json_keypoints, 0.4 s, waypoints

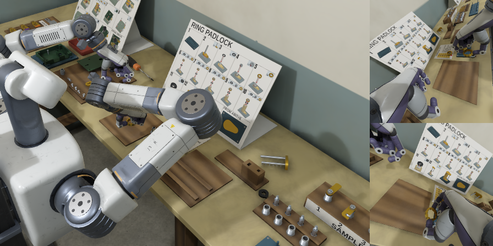R 391 80 69, 3 15 -99, 99 -17 0, 17, tips 17 24 107, 17 68 108, 7 43 64, -9 41 58, -21 41 52. L 459 260 108, -11 -11 -99, -70 71 0, 22, tips 17 -21 106, 17 -73 107, 6 -43 74, -10 -40 66, -21 -39 59. Base. Camera -173 -817 952, 51 57 -64, 76 -65 1
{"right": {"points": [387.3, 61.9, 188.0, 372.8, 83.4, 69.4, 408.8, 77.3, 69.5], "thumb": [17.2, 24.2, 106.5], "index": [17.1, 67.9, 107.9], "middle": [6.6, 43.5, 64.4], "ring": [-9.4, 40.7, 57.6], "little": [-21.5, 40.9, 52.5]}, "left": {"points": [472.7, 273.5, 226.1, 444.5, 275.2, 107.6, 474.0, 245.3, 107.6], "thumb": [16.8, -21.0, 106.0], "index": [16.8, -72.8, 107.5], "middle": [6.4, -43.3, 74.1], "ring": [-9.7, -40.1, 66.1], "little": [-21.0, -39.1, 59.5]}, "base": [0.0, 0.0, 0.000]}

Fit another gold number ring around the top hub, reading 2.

{"right": {"points": [415.5, -13.1, 212.5, 408.3, 6.8, 93.9, 429.5, 3.2, 94.0], "thumb": [16.5, 28.7, 104.5], "index": [18.2, 60.7, 105.1], "middle": [6.6, 44.5, 62.7], "ring": [-10.4, 41.6, 56.8], "little": [-21.5, 41.9, 50.7]}, "left": {"points": [472.7, 273.2, 226.0, 444.5, 275.0, 107.6, 473.9, 245.2, 107.5], "thumb": [16.7, -21.0, 106.0], "index": [16.9, -72.8, 107.4], "middle": [6.4, -43.3, 74.2], "ring": [-9.8, -40.1, 65.9], "little": [-21.7, -38.8, 59.6]}, "base": [0.0, -0.2, 0.000]}
